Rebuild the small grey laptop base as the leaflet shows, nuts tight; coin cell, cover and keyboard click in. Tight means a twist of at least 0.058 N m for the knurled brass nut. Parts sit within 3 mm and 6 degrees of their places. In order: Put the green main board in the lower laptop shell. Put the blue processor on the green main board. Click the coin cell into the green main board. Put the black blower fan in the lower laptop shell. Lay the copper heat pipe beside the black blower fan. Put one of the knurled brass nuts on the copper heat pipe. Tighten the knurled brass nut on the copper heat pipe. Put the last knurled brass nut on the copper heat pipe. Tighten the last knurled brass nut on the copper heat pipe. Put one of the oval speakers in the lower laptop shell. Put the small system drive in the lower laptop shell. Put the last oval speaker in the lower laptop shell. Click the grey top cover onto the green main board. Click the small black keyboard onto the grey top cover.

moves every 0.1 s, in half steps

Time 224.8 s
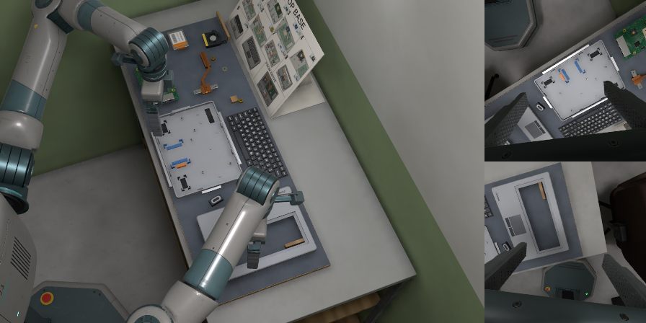C562 R509843382500600500495500400128e460793314 L449847472500600500505500600128e383803520

R497498497 L498498499
B501504503
B503515510
B506528519
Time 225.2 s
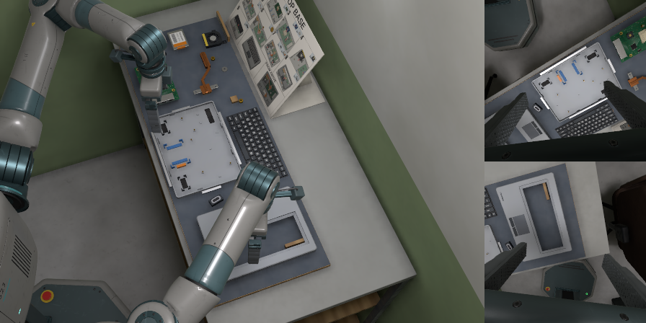C562 R509842387500600501497501400128e461793318 L447846477500600501503499600128e381803523

B509540527
L499504511 B510548532
B510551533
B510548532
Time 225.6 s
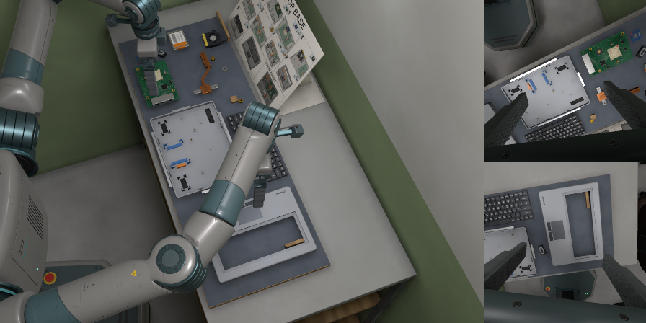C562 R511843426500600499506499400128e469793348 L441848508500600499494501600128e371803545

B508541528
B506529520
B503514510
hold
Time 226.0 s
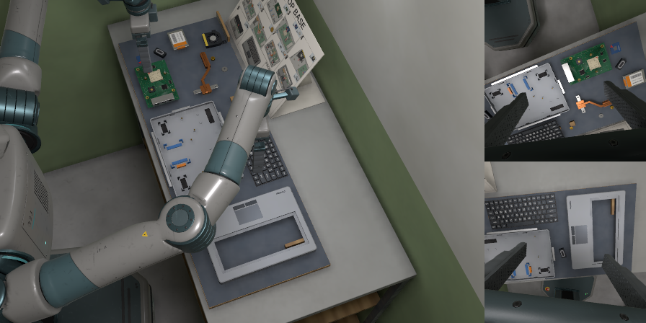C562 R510843444500600499511499401128e473793367 L435847523500600499489501599128e363803559

hold
hold
hold
hold
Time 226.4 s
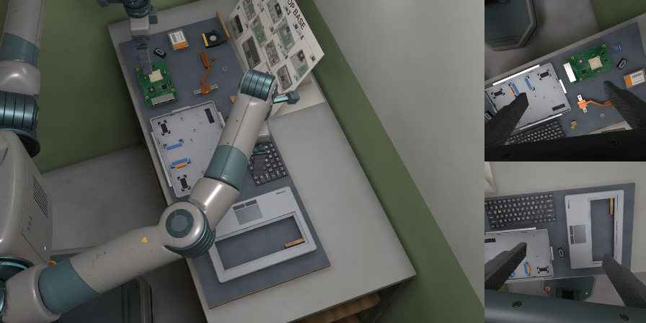C562 R510843442500600500511500401128e473793367 L436847521500600500489500599128e363803558

hold
hold
hold
hold
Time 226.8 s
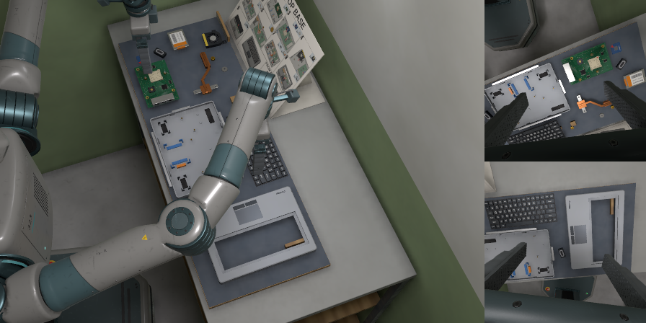C562 R510843442500600500511500401128e473793367 L436847522500600500489500599128e363803559

hold
hold
hold
R506514490500504500500 L499518502500512500500
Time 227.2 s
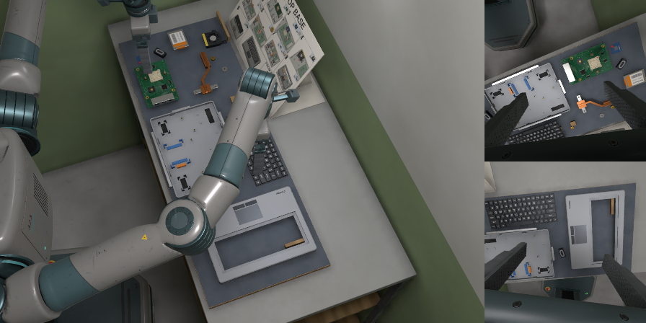C562 R510843443500600500511500401128e473793367 L436847522500600500489500599128e363803559

R516530483500508500500 L498540507500526500500
R532558472500514500500 L500572515500546500500e492556508
R543576467500522500500 L500594521500564500496e485562506
R551592461500528500500 L499610527500580500500e479562506
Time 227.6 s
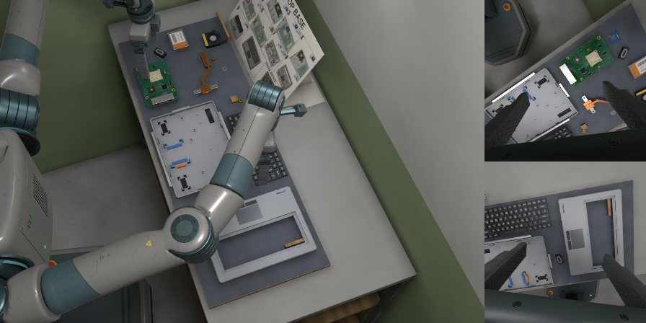C562 R515852439500600500502500400128e474797365 L436859525500600499515501599124e362809559

R556598457502532499500 L498616530500590500500e476554503
R556600455502534499500 L499606527501590498500e480544502
R556600455501534498500 L499604525501588498495
R556602455499534498500 L500606523501588498500
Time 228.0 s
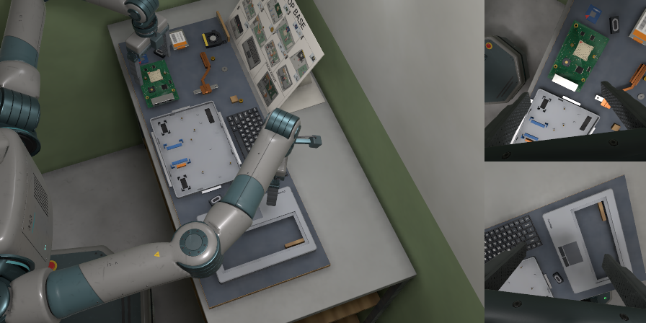C562 R525869432499600500483500401128e477807361 L436877530500600500562500578119e358818560

R553600458499532498500 L499608525500586500500
R548594464499526498500 L499606525500580500500
R537582471500522500500 L500596523500568500500
R524564476500514500500 L498576515501550498500
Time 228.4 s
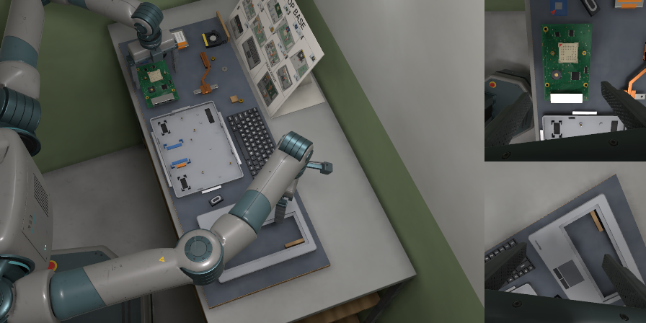C562 R533885426499600500468500405128e478816360 L437895534499600500590501544119e356821560

R513546486501510498500 L498554509501532498500
R504526493501504498500 L499530502
hold
R499502496
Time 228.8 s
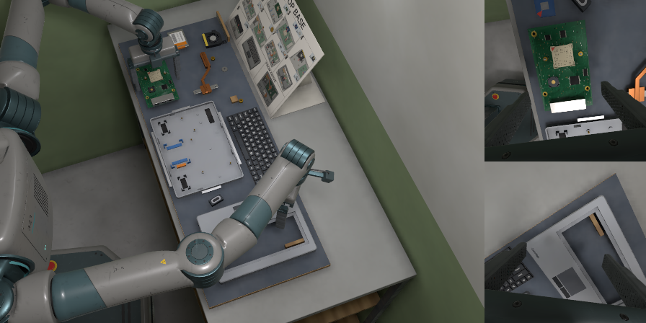C562 R534890425500600500465500406128e479820360 L437901535500600500594500535119e356822560

L498498499
hold
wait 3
R495494495 L497494497
hold
